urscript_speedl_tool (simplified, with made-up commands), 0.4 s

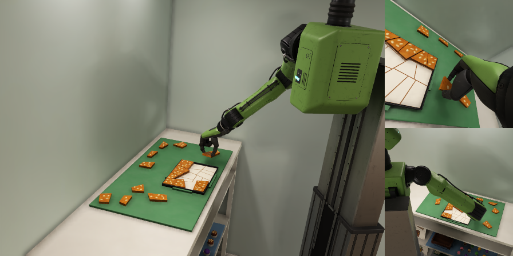R 122 702 1533, 3 100 8, -87 -1 49, 17, tips 15 24 124, 15 68 125, 6 43 69, -10 41 61. Base. Camera 1618, 3 36 93, 100 -7 0

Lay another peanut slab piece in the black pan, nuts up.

speedl(in_tool([0.079, -0.034, -0.006, 0.07, 0.09, 0.71]), a=5)
rq_move(250)
set_thumb([-0.005, -0.002, 0.000])
set_index([0.000, 0.000, 0.000])
set_middle([0.000, 0.000, 0.000])
set_ring([0.000, 0.000, 0.000])
set_base([0.000, 0.000, 0.000])
